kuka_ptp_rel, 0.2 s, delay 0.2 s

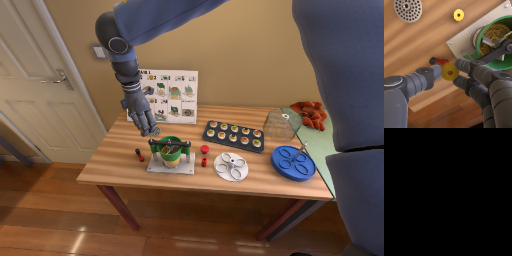R joints 123 10 -114 110 -62 25 -29, 647 104 181, 0 1 -100, -78 -63 -1, 18, tips 0 -20 176, 15 20 178, -15 19 178. Torso joints 657. Base. Camera 139 -16 619, 73 -12 -67, -17 -99 0

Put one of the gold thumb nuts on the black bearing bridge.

PTP_REL {A1 0.36, A2 0.63, A3 0.72, A4 2.83, A5 0.31, A6 -1.13, A7 0.28}
GRIP(3.3)
